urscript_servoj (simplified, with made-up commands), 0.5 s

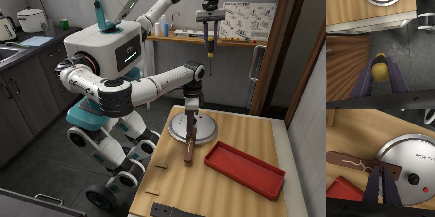R joints 100 30 -100 100 -82 84 -128, 453 -107 92, 0 0 -100, -29 96 0, 8. L joints 146 55 -122 101 -59 92 137, 433 288 294, 12 -8 -99, -99 -12 -11, 29. Torso joints 204. Base. Camera 619 -763 686, -32 74 -59, 93 38 -3
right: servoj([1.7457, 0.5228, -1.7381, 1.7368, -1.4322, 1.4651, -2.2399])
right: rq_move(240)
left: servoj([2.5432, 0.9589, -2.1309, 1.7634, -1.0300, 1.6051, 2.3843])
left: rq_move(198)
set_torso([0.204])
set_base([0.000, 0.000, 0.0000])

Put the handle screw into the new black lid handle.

right: servoj([1.7917, 0.6625, -1.7935, 1.7954, -1.4158, 1.4516, -1.4333])
right: rq_move(255)
left: rq_move(254)
set_base([0.000, 0.000, -0.0003])
